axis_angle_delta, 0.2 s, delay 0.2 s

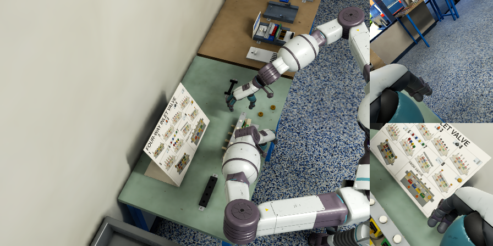R 671 -233 138, 2 -1 -100, 92 39 1, 75, tips 22 13 153, 33 108 155, 9 108 154. L 492 -31 133, 0 -1 -100, 38 92 0, 119, tips 22 14 152, 34 -130 154, 9 -130 155. Base. Camera 334 975 1772, 28 -50 -82, -91 -40 -7

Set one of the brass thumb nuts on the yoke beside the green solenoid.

right position: -1.7 -5.5 -2.0; rotation: 0.05 -0.30 0.95 2.8; gripper: 4.4; thumb: 0.0 1.5 0.0; index: 0.0 -1.8 0.0; middle: 0.0 -1.8 0.0
left position: 0.0 0.0 0.0; thumb: 0.0 -0.1 0.1; index: 0.0 0.1 0.0; middle: 0.0 0.0 0.0
